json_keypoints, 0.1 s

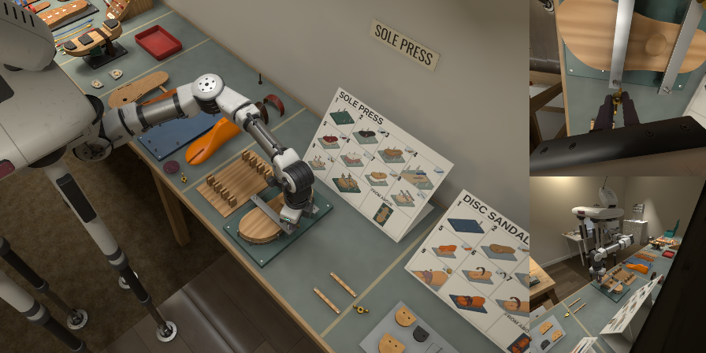R 549 -516 958, 1 0 -100, 93 38 1, 16. Base. Camera 72 -943 2043, 39 45 -80, 75 -66 -1
{"arm": {"points": [547.7, -516.1, 1078.0, 532.0, -523.2, 957.9, 565.2, -509.6, 958.1]}, "base": [0.0, 0.0, 0.000]}

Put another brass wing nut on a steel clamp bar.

{"arm": {"points": [546.8, -512.3, 1076.0, 538.4, -516.4, 956.0, 556.9, -508.9, 956.1]}}
